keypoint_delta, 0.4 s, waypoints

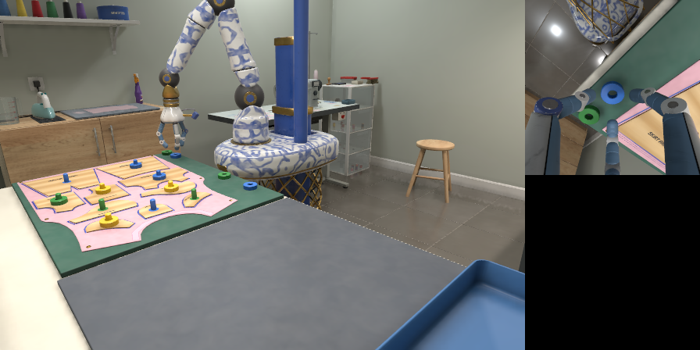R -352 322 1371, -3 100 0, -56 -1 -83, 53, tips 0 -34 147, 30 17 146, -30 17 147. Base. Camera 386, -1 32 95, 100 3 0

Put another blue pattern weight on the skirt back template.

R500527500498501496502501504t500504500i498499500m503498500 B500500500
